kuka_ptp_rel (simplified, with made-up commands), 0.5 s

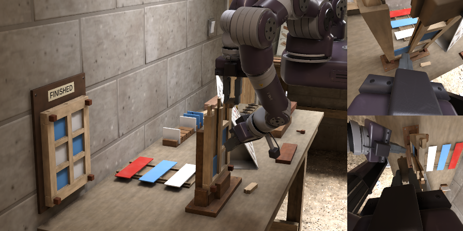R joints -63 49 1 94 0 37 -30, 260 215 324, -1 -2 -100, 100 5 -1, 21. L joints 73 69 29 123 -69 -53 -52, 252 252 195, 67 -38 -64, -50 -87 0, 0. Torso joints 943. Base. Camera -145 1703 710, 35 -89 -27, -93 -37 1

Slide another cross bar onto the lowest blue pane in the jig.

R: PTP_REL {A1 2.57, A2 3.47, A3 -0.88, A4 -5.04, A5 -0.23, A6 2.27, A7 -0.62}
R: GRIP(16.2)
L: PTP_REL {A1 0.12, A2 0.02, A3 -0.06, A4 -0.03, A5 -0.15, A6 0.09, A7 0.08}
